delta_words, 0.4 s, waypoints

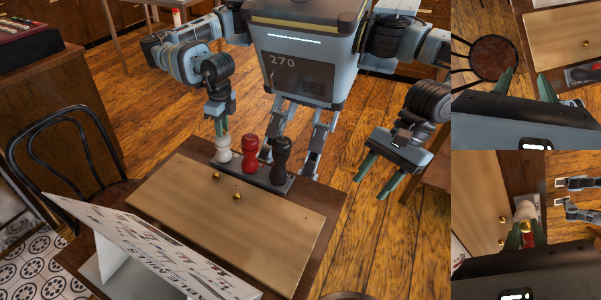R -36 530 689, 0 100 0, 48 0 88, 24. L 300 484 406, -41 88 -25, -53 0 85, 50. Base. Camera 1430, -3 66 75, 100 5 0

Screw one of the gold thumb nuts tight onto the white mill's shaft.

R right 0 open 15 L right 0 B500500500
